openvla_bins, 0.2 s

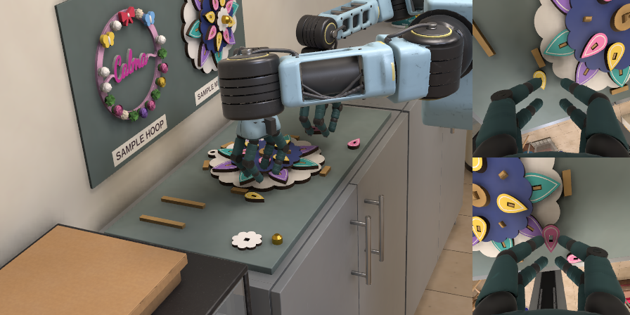R 190 -66 1633, 10 89 44, 58 -41 70, 19, tips 18 -17 131, 19 17 131, -19 13 130, -19 -13 130. L 50 24 1471, 9 89 44, 78 -34 53, 27, tips 18 21 131, 19 -22 131, -19 -21 131, -19 21 131. Base. Camera 747, -9 -89 -44

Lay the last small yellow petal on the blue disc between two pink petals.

106 141 113 124 79 104 9 128 128 128 128 128 128 128 128 128 128 128 128 128 143 125 126 104 117 61 128 128 128 128 128 128 128 128 128 128 128 128 128 128 128
